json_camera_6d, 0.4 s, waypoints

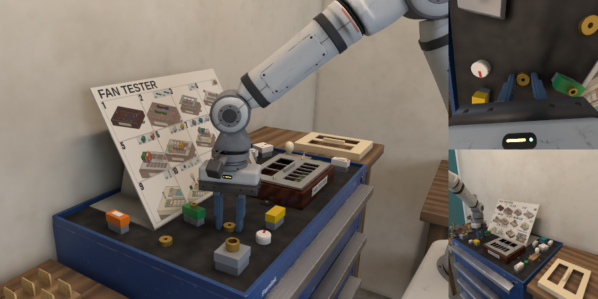R 10 144 782, -1 95 30, -97 -8 21, 29. Camera 389, 1 -95 -30
{"arm": {"position": [0.010, 0.144, 0.782], "rotation": [-0.228, 0.294, -0.928, -0.973, -0.079, 0.215], "gripper": 0.029}}

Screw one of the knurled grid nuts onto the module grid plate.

{"arm": {"position": [0.010, 0.144, 0.782], "rotation": [-0.229, 0.289, -0.930, -0.973, -0.073, 0.217], "gripper": 0.015}}
